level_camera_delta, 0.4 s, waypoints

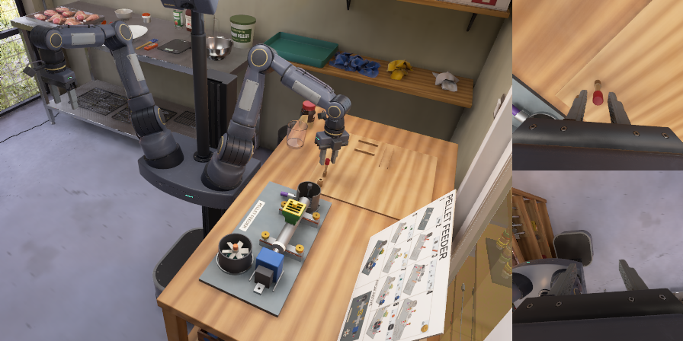R -627 660 1165, 0 100 0, -90 0 44, 70. L 308 825 1112, 1 100 0, 96 -1 29, 34. Base. Camera 910, 3 62 78, 100 -5 0

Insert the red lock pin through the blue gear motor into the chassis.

R500500500500500500500 L500500500500500500466 B500500500
